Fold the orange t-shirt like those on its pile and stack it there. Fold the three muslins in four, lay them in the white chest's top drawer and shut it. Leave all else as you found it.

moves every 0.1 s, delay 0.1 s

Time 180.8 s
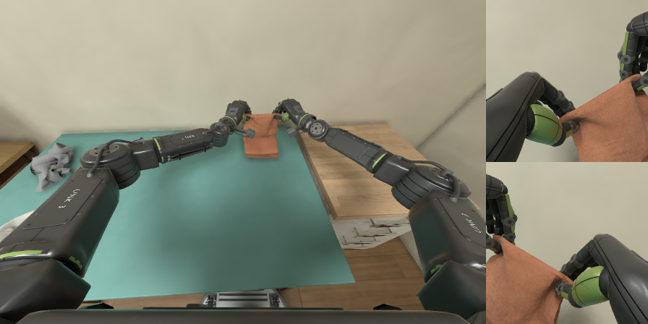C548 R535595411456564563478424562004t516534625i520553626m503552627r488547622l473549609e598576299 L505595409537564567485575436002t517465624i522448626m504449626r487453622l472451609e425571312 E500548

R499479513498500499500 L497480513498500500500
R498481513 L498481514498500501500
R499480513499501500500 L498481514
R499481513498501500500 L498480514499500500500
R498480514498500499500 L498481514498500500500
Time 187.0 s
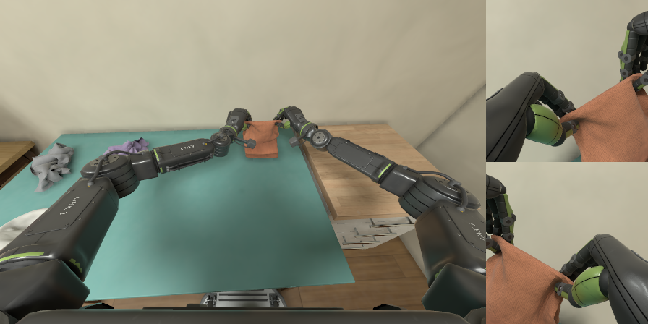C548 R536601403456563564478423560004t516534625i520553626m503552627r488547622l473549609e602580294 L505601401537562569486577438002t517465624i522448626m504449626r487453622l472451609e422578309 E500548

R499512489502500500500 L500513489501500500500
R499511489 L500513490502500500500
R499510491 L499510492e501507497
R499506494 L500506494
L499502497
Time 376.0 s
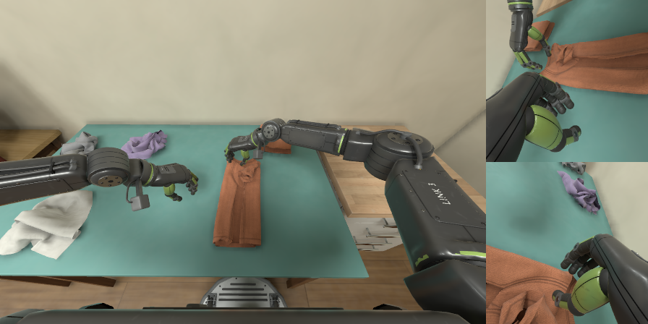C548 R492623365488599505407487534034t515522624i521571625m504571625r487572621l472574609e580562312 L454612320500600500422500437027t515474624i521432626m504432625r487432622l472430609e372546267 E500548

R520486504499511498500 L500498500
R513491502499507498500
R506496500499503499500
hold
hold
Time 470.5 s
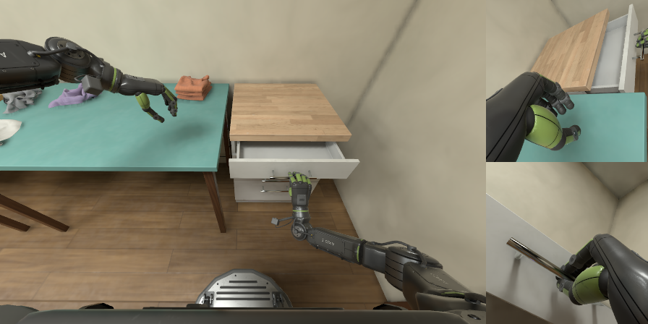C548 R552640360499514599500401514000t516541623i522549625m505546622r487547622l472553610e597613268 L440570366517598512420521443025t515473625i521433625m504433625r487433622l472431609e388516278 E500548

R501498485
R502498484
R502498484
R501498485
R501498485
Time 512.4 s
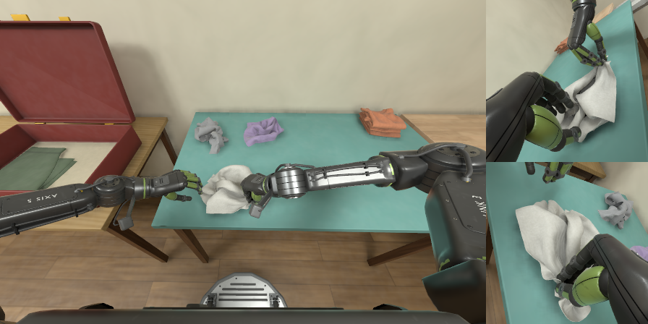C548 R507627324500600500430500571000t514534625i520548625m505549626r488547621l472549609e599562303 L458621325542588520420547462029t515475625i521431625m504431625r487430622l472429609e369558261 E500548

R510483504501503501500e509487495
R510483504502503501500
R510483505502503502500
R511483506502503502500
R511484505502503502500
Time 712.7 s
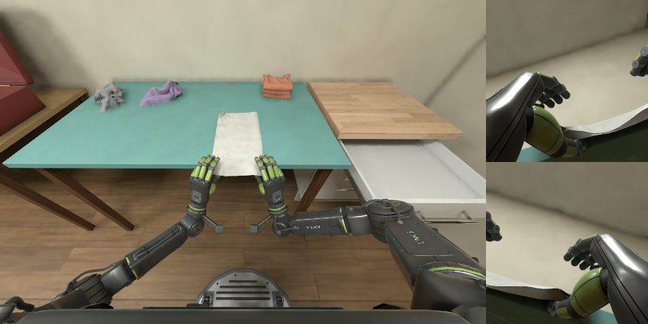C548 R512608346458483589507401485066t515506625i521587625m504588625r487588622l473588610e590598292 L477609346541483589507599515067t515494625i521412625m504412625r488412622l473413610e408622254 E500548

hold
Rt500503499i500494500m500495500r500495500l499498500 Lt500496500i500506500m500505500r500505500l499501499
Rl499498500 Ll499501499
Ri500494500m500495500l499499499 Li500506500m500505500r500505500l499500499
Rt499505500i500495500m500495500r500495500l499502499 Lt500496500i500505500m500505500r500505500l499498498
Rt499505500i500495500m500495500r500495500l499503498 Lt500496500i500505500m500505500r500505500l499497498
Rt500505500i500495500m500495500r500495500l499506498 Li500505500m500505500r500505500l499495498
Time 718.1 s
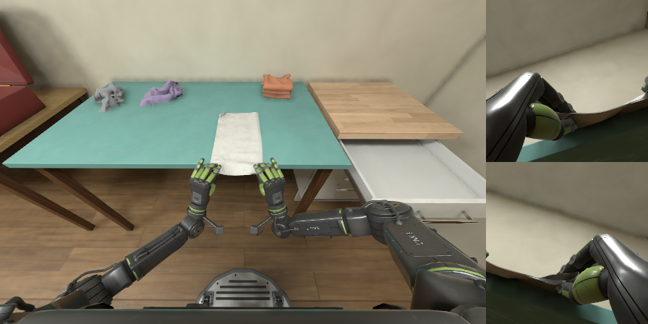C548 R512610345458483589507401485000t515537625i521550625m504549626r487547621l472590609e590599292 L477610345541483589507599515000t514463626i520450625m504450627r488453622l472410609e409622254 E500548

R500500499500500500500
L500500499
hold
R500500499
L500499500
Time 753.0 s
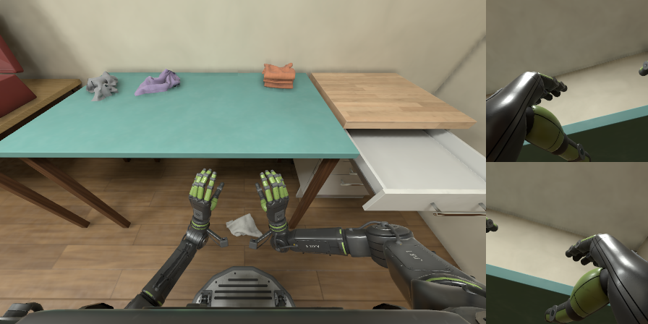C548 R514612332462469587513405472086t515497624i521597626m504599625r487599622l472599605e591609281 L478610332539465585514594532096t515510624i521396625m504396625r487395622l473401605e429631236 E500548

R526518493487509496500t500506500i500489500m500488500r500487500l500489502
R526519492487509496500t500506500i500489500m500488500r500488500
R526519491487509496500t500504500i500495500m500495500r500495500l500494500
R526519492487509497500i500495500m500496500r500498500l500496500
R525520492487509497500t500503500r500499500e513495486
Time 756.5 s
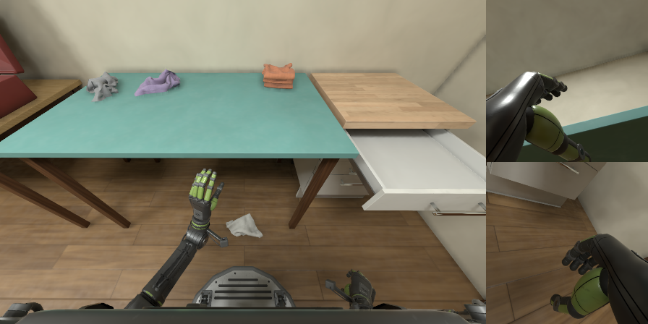C548 R604704272508599509570488570047t515516624i521578625m504578625r487578621l472581609e621595242 L478610332539465585514594532096t515510624i521396625m504396625r487395622l473401605e429631236 E500548

R501501498
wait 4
R499499501
hold
hold
hold
R499502501 L499503501
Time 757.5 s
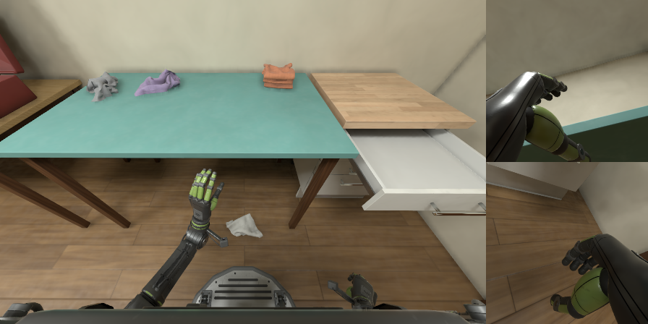C548 R605706270506600506572491569047t515516624i521578625m504578625r487578621l472581609e621595242 L478610332539465585514594532096t515510624i521396625m504396625r487395622l473401605e429631236 E500548

R499506501e500507504 L499507501e500507499
R500511500e501512504 L499512500e500514499
R500516500e501517501 L499517500e499519499
R500520500e500520499 L499521501e500520500
R500525500e498524500 L500526501e501521501
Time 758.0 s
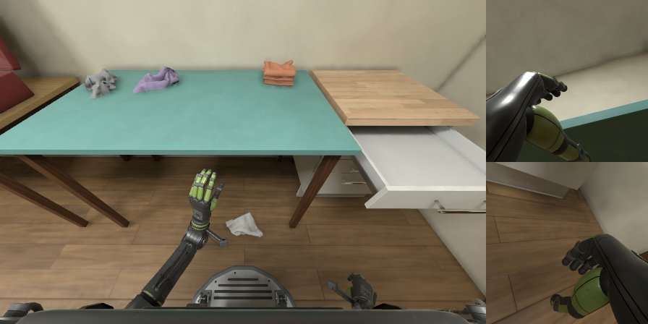C548 R605706270506600506571491569047t515516624i521578625m504578625r487578621l472581609e621595243 L477611332539465585514594532096t515510624i521396625m504396625r487395622l473401605e429631236 E500548

R500524501e498523500 L500524501e501521501
R500522501e499522500 L499522501e500521500
R500520500e500521500 L499521501e500521500
R499519500e500520500 L499521501e500521500
R499518500e501519500 L500519501e500520499
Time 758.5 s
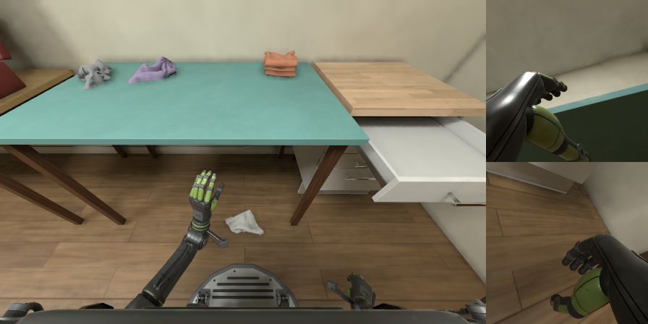C548 R605708270506600506571491569047t515516624i521578625m504578625r487578621l472581609e620597243 L477612332539465585514594532096t515510624i521396625m504396625r487395622l473401605e429631237 E500548

R500519500e500520500 L500519501e500520499
R500520501e500521500 L499521500e500520500
R500519501e500520500 L499521500e499520500
R500518500e501519500 L499519501e499520499
R500518500e501519500 L500519501e500520499
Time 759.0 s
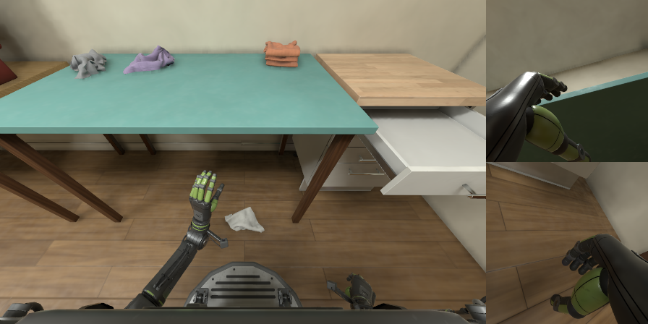C548 R605708270506600506571491569047t515516624i521578625m504578625r487578621l472581609e620597243 L477612332539465585514594532096t515510624i521396625m504396625r487395622l473401605e429631237 E500548

R499520500e500520500 L500520501e500520500
R500520500e500520500 L499520501e500520500
R500519500e500520500 L499520501e500520499
R500519501e500520500 L500520500e500520499
R499519501e500520500 L500520500e500520499
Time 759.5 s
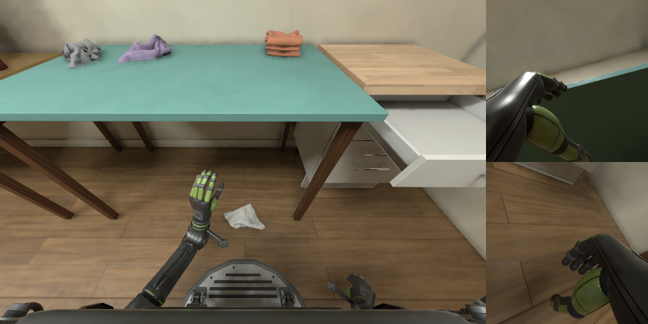C548 R605708270506600506571491569047t515516624i521578625m504578625r487578621l472581609e620598243 L477612333539465585514594532096t515510624i521396625m504396625r487395622l473401605e429632237 E500548

R499519500e500520500 L499520501e500520500
R500518500e501519500 L499519501e499520499
R500517500e502518500 L499517501e499520499
R500514500e503516500 L500515500e499520498
R500510500e503512500 L500511500e499515498
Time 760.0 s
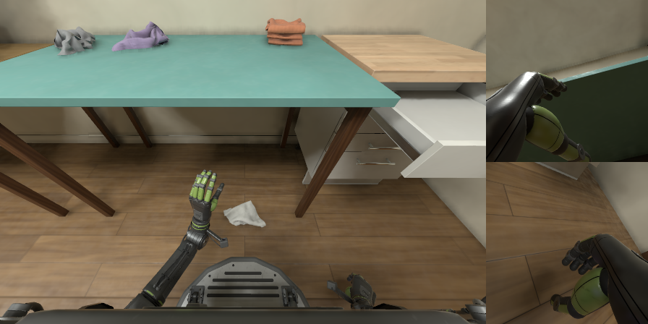C548 R605707270506600506571491569047t515516624i521578625m504578625r487578621l472581609e621596243 L478611333539465585514594532096t515510624i521396625m504396625r487395622l473401605e429631237 E500548

R500505500e501506500 L499506500e499508499
L499502501e500501500
hold
hold
hold
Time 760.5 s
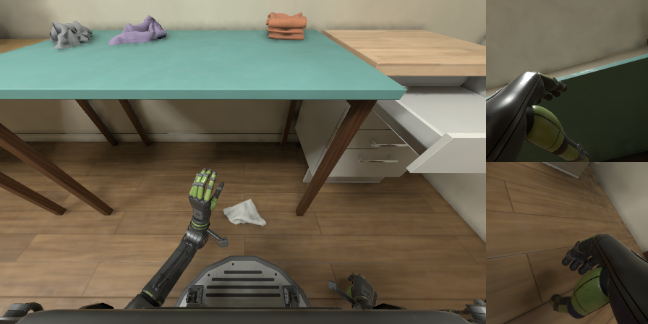C548 R605706270506600506571491569047t515516624i521578625m504578625r487578621l472581609e621595243 L478610333539465585514594532096t515510624i521396625m504396625r487395622l473401605e429631236 E500548

hold
Re500501494
Re500501486
Re500501480
Re499502478
Re497503478
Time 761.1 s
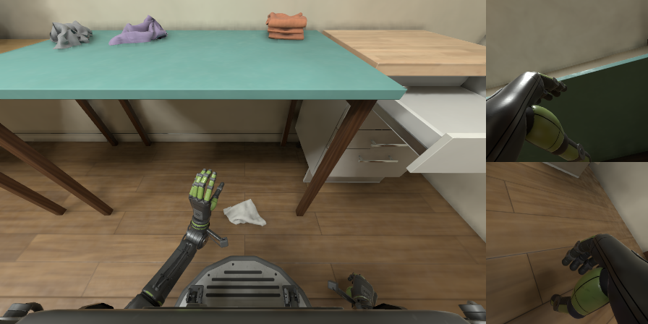C548 R605706270506600506571491569047t515516624i521578625m504578625r487578621l472581609e621596238 L478610333539465585514594532096t515510624i521396625m504396625r487395622l473401605e429631236 E500548

Re496503478
Re495503477
Re494504476
Re492504475
Re490505475
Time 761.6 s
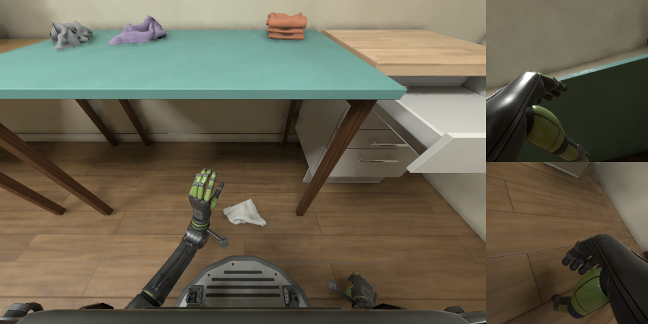C548 R605706270506600506571492570047t515516624i521578625m504578625r487578621l472581609e619597226 L478610333539465585514594532096t515510624i521396625m504396625r487395622l473401605e429631237 E500548

Re488505474
Re486506473
Re483507473
Re480508473
Re478509473
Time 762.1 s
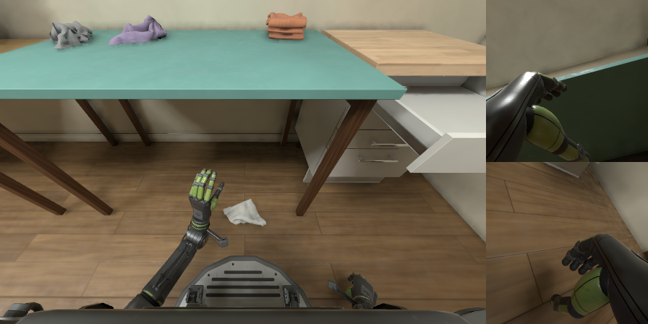C548 R605706270506600506571492570047t515516624i521578625m504578625r487578621l472581609e612600211 L478610333539465585514594532096t515510624i521396625m504396625r487395622l473401605e429631237 E500548

Re475510474
R500499500e472510476
Re470510478
R500500499e468511480
Re466512483
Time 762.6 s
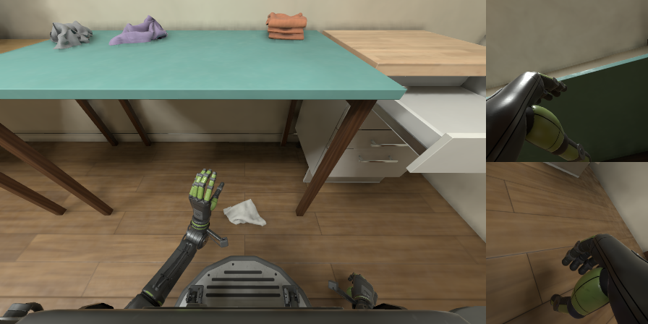C548 R605706270506600506571492570047t515516624i521578625m504578625r487578621l472581609e598605198 L478610333539465585514594532096t515510624i521396625m504396625r487395622l473401605e429631237 E500548

Re465511486
Re465511489
R500499500499501500500e468511492
Re479507496
hold
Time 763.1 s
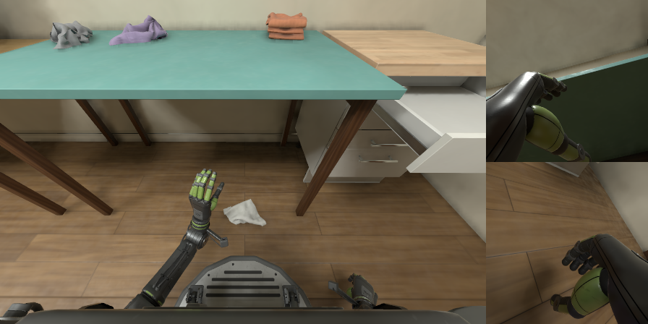C548 R605706270506600506572492569047t515516624i521578625m504578625r487578621l472581609e580611191 L478610333539465585514594532096t515510624i521396625m504396625r487395622l473401605e429631237 E500548

hold
hold
hold
B500500503
B500500511
B500499520
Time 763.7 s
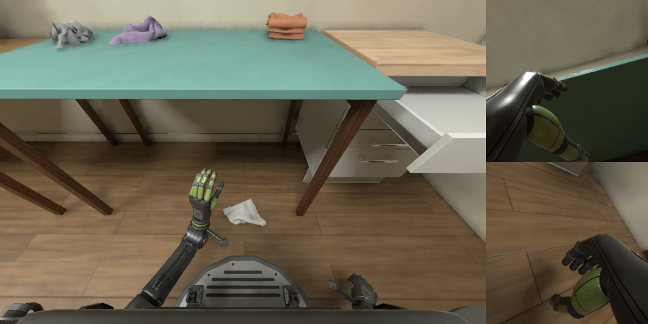C548 R605706270506600506572492569047t515516624i521578625m504578625r487578621l472581609e578612191 L478610333539465585514594532096t515510624i521396625m504396625r487395622l473401605e429631237 E500548

B500499530
B501499539
B501499547
B501499554
B500498561
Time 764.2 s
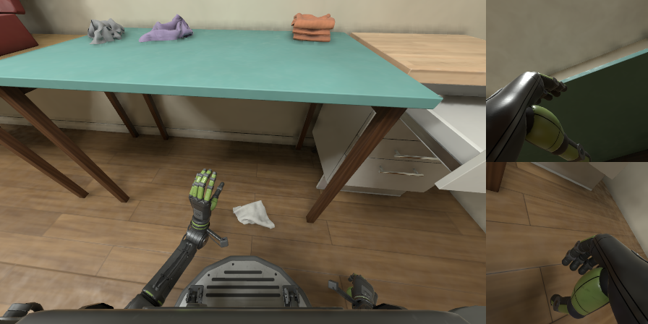C548 R605706270506600506572492569047t515516624i521578625m504578625r487578621l472581609e578612191 L478610333539465585514594532096t515510624i521396625m504396625r487395622l473401605e429631237 E500548

B500498567
B501498572
B501498575
B501498577
B501498579
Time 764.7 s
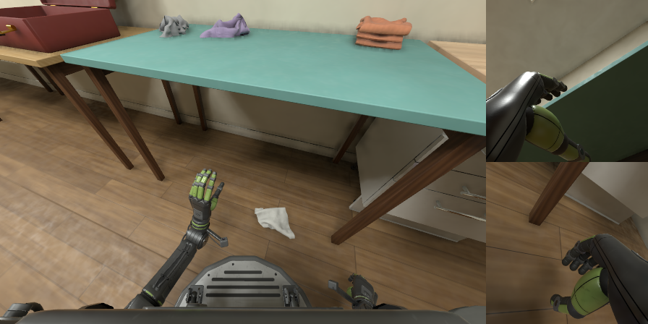C548 R605706270506600506572492569047t515516624i521578625m504578625r487578621l472581609e579612191 L478610333539465585514594532096t515510624i521396625m504396625r487395622l473401605e429631237 E500548

B501498580
B501498579
B501498575
B501498572
B501498567
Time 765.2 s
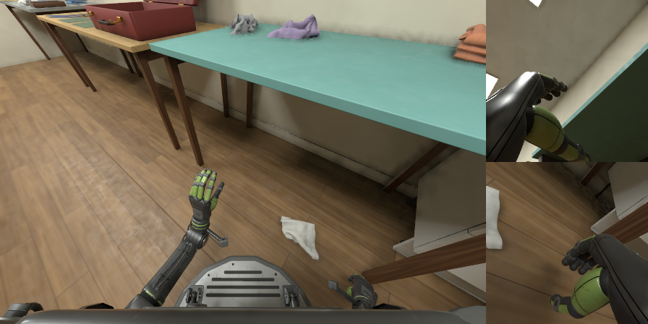C548 R605706270506600506572492569047t515516624i521578625m504578625r487578621l472581609e579612191 L478610333539465585514594532096t515510624i521396625m504396625r487395622l473401605e429631237 E500548

B501498562
B501498556
B500499549
B500499539
B500499531
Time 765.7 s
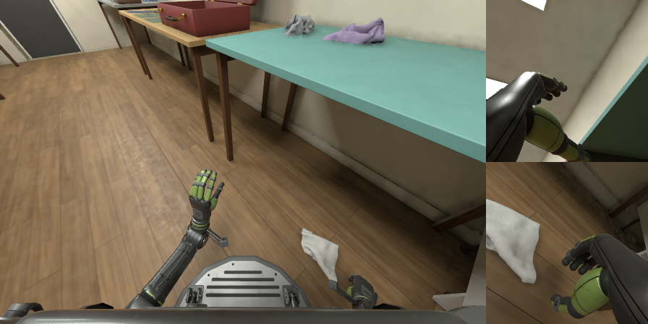C548 R605706270506600506572492569047t515516624i521578625m504578625r487578621l472581609e578612191 L478610333539465585514594532096t515510624i521396625m504396625r487395622l473401605e429631237 E500548

B501499522
B501500513
B500498507
B498490513
B497477529
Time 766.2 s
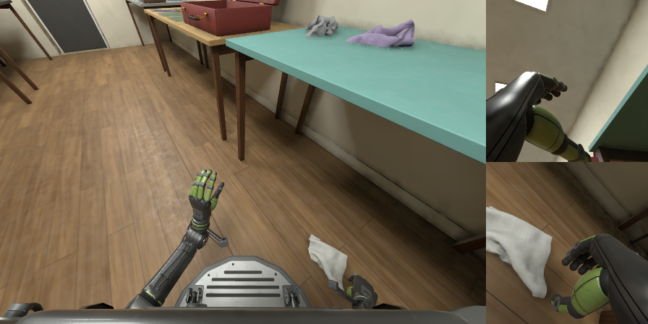C548 R605706270506600506572492569047t515516624i521578625m504578625r487578621l472581609e579612191 L478610333539465585514594532096t515510624i521396625m504396625r487395622l473401605e429631237 E500548

B497464546
B497455558
B497450564
B497449565
B497453560
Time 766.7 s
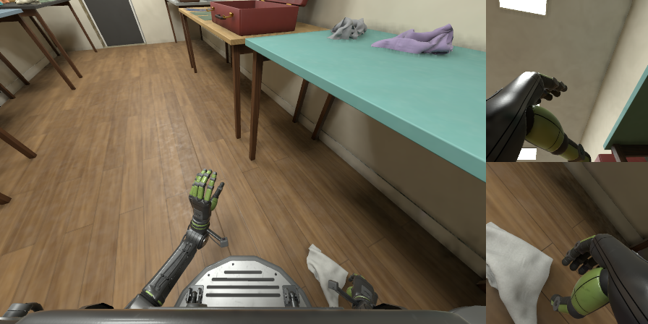C548 R605706270506600506572492569047t515516624i521578625m504578625r487578621l472581609e579612191 L478610333539465585514594532096t515510624i521396625m504396625r487395622l473401605e429631237 E500548

B497461551
B498471537
B499485520
hold
hold
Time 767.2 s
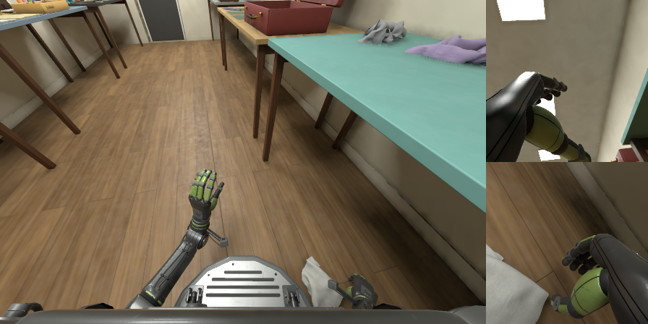C548 R604706270505600506572492569047t515516624i521578625m504578625r487578621l472581609e578612191 L477610333539465585514594532096t515510624i521396625m504396625r487395622l473401605e428631237 E500548

hold
hold
hold
hold
hold
R501504500500501500500t500502500i500499500r500496500l500496500
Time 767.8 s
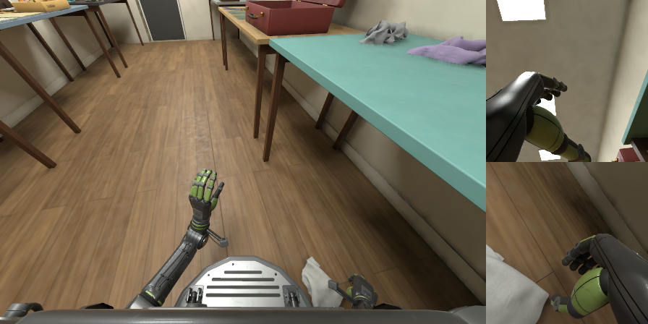C548 R605706270506600506572492569047t515516624i521578625m504578625r487578621l472581609e578612191 L478610333539465585514594532096t515510624i521396625m504396625r487395622l473401605e429631237 E500548

R502510501499502501500t500508499i500496500m500498500
R502516502499503501500t500502500i500499500m500500501
R503520502499503501500t500508499i500496500m500497500
R503521501498503502500t500500501i500499500m500499500
R503521501498503502500t500507499i500495499m500498499
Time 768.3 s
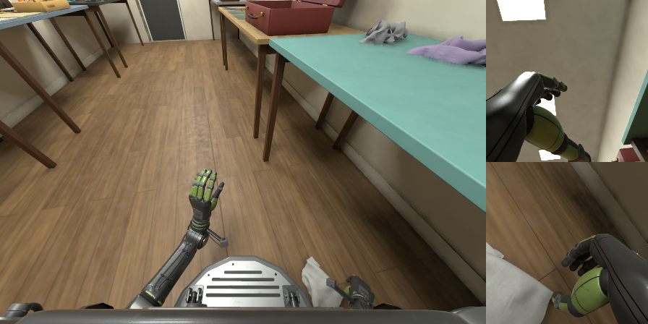C548 R606713271504600504575494566041t515520624i521576625m504577625r487575622l472577609e576616195 L478610333539465585514594532096t515510624i521396625m504396625r487395622l473401605e429631237 E500548

R503521501498504501500t500500501i500499500m500499500
R504521501498504501500t500497500m500498500
R504521502499503501500i500502501
R503520502499503501500t500497500i500501500
R502515501499503501500
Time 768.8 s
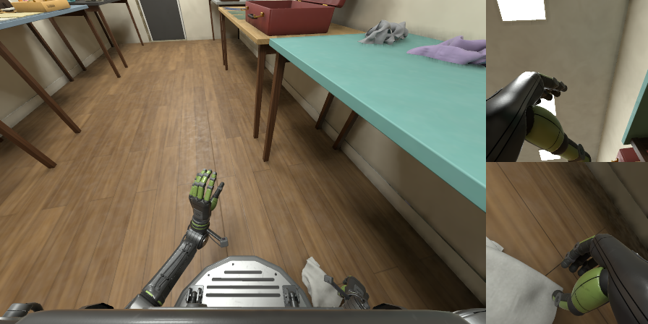C548 R608725271501600501579498561038t515521624i521573625m504574625r487574621l472577609e573622205 L478610333539465585514594532096t515510624i521396625m504396625r487395622l473401605e429631237 E500548

R502510500499502501500
R501505500
hold
hold
hold
hold
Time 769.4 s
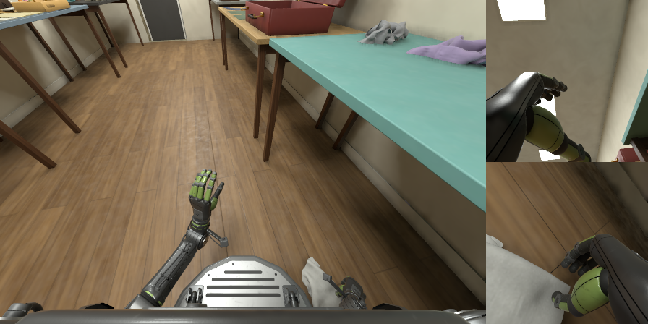C548 R609730271500600500581500559039t515520624i521574625m504574625r487574621l472577609e572625209 L478610333539465585514594532096t515510624i521396625m504396625r487395622l473401605e429631237 E500548

hold
R501500500
hold
R501499500
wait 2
R500503500500501500500e501501503
R500507499
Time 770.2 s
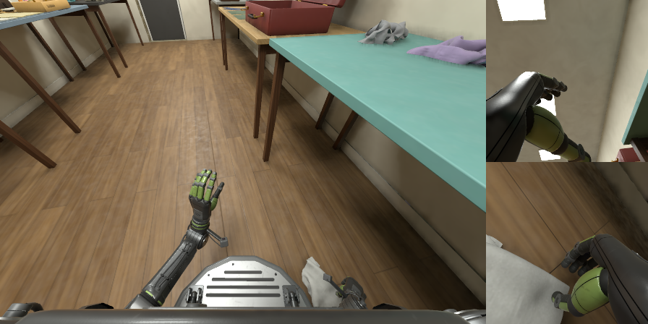C548 R609730271500600500581500559039t515520624i521574625m504574625r487574621l472577609e572625209 L478610333539465585514594532096t515510624i521396625m504396625r487395622l473401605e429631237 E500548

R501509499500501500500
R500509499
R500508499500501500500
R500507498
R500504500
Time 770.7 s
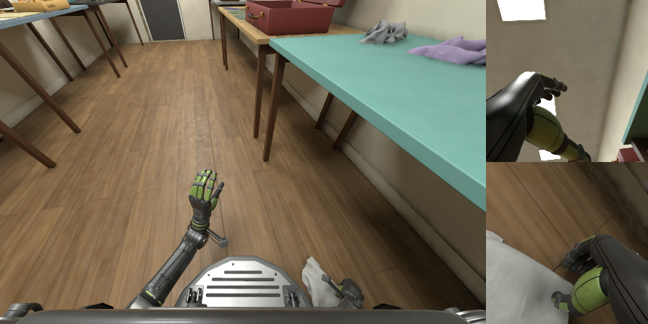C548 R610735271500600500582500558039t515520624i521574625m504574625r487574621l472577609e570627214 L478610333539465585514594532096t515510624i521396625m504396625r487395622l473401605e429631237 E500548

R500501500
hold
hold
hold
R500501500
R500502500
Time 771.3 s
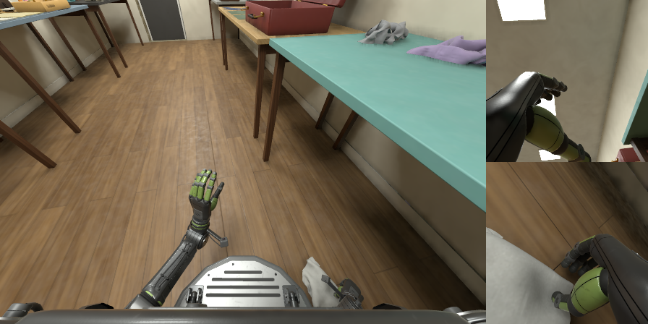C548 R610736271500600500582500557039t515520624i521574625m504574625r487574621l472577609e569628215 L478610333539465585514594532096t515510624i521396625m504396625r487395622l473401605e429631237 E500548

R500502501
R500502501
R500503500
R500503499
R500503500
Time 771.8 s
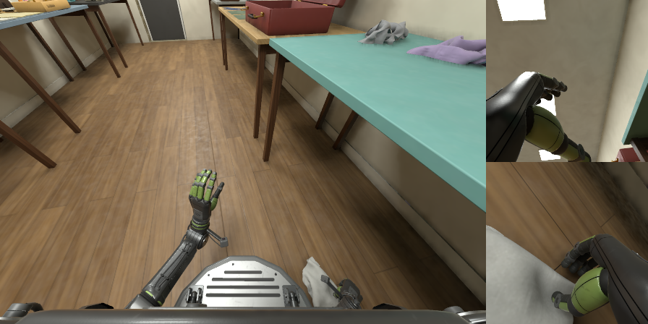C548 R610738271500600500582500557039t515520624i521574625m504574625r487574621l472577609e568628217 L478610333539465585514594532096t515510624i521396625m504396625r487395622l473401605e429631237 E500548

R499502501
R500502500
R500503499
R500503500
R500499500
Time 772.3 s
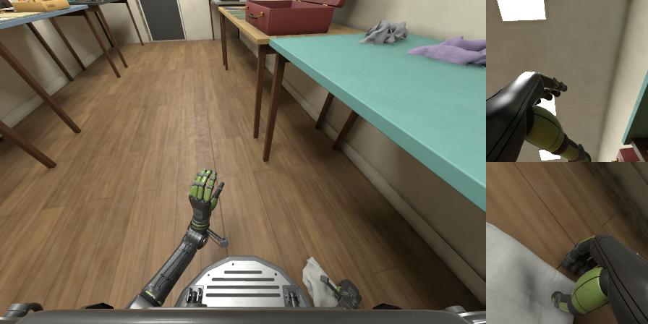C548 R610740271500600500582500557039t515520624i521574625m504574625r487574621l472577609e567629220 L478610333539465585514594532096t515510624i521396625m504396625r487395622l473401605e429631237 E500548

hold
hold
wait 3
Rt500501500i500498500m500498500r500498500l500498500
Rt500504500i500496500m500496500r500495500l500496500
Ri500496500m500496500l500496500
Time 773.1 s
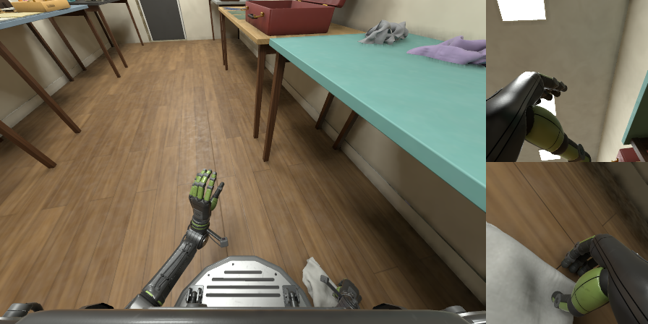C548 R610740271500600500582500557038t515520624i521573625m504573625r487574621l472576609e567629220 L478610333539465585514594532096t515510624i521396625m504396625r487395622l473401605e429631237 E500548

Rt500504500i500496500m500496500r500495500l500495500
Rt500504500i500496500m500496500r500495500l500495500
Rt500504500i500496500m500496500r500495500l500495500
Rt500499500i500496500m500496500r500495500l500495500
Rt500499500i500496500m500496500r500495500l500494500
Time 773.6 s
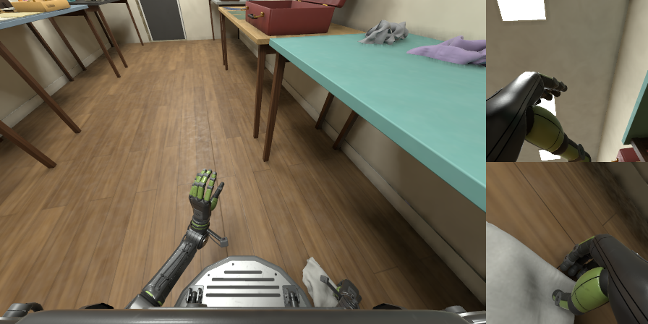C548 R610740271500600500582500557029t515523624i521567625m504567625r487566622l472569609e567629220 L478610333539465585514594532096t515510624i521396625m504396625r487395622l473401605e429631237 E500548

Ri500496500m500496500r500495500l500494500
Ri500496500m500496500r500495500l501494500
Ri500496500m500496500r500495500l501494500
R500500500i500495500m500496500r500495500l500494500
Ri500495500m500496500r500495500l500494500
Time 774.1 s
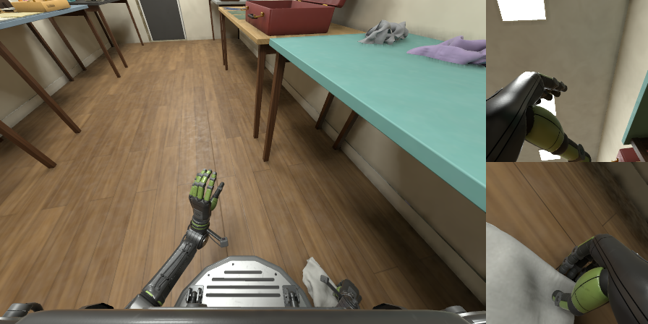C548 R610740271500600500582500557024t515522624i521561625m504561625r487559622l473560609e567629220 L478610333539465585514594532096t515510624i521396625m504396625r487395622l473401605e429631237 E500548

Ri500495500m500495500r500495500l500494500
Ri500495500m500495500r500495500l500494500
Ri500494500m500495500r500495500l500494500
Ri500494500m500495500r500495500
Ri500494499m500495500r500496500
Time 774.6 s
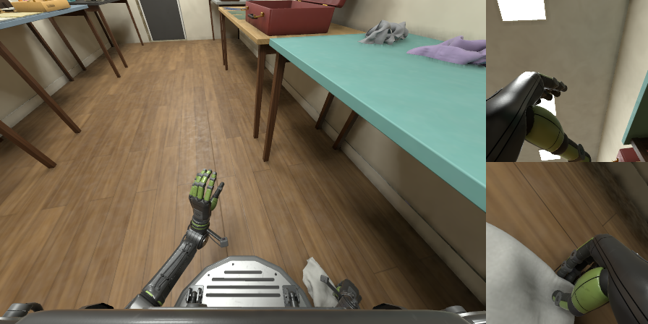C548 R610740271500600500582500557018t515522624i521555626m504554625r487551622l472551610e567629220 L478610333539465585514594532096t515510624i521396625m504396625r487395622l473401605e429631237 E500548

Ri500494498m500495500
Rt500504500i500497499
Rt501512499i499496499m500499499
Rt501519496i499493497m500497498
Rt502524495i498490496m500496498
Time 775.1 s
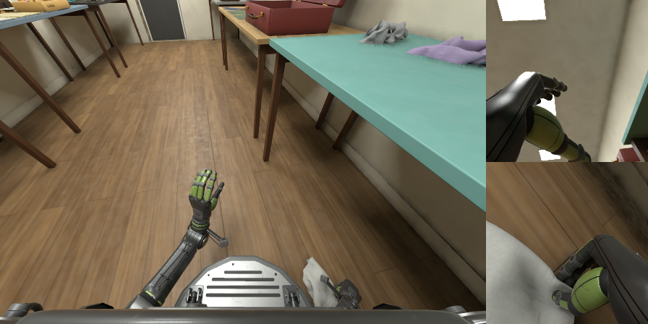C548 R610740271500600500582500557011t515523625i521549625m504549625r487547622l472549610e567629220 L478610333539465585514594532096t515510624i521396625m504396625r487395622l473401605e429631237 E500548

Ri499491496m500496498
Ri499491496
Rt502517495m501495499
hold
hold
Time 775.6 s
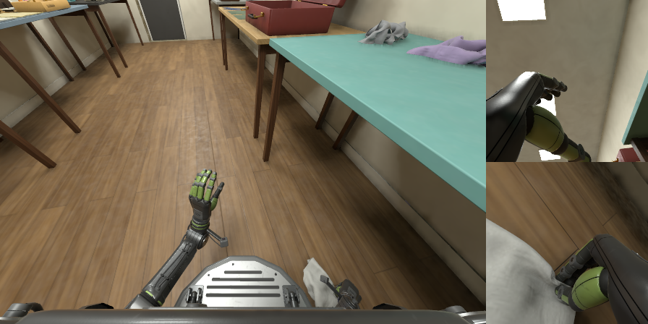C548 R610740271500600500582500557001t514531624i521546624m504547625r487547622l472549610e567629220 L478610333539465585514594532096t515510624i521396625m504396625r487395622l473401605e429631237 E500548

Rt502518495m500495497
hold
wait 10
R501494500500500499500
R501487501
R500481502
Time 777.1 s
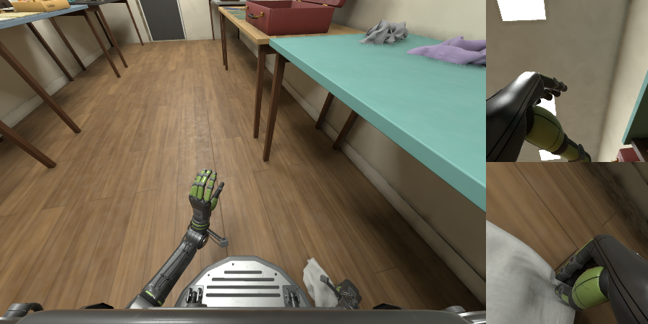C548 R610739271500600500582500557000t514532624i522547624m504547625r487547622l472549610e567629219 L478610333539465585514594532096t515510624i521396625m504396625r487395622l473401605e429631237 E500548

R498477502
R497476502
R497476503
R498476504
R497477505500500499500
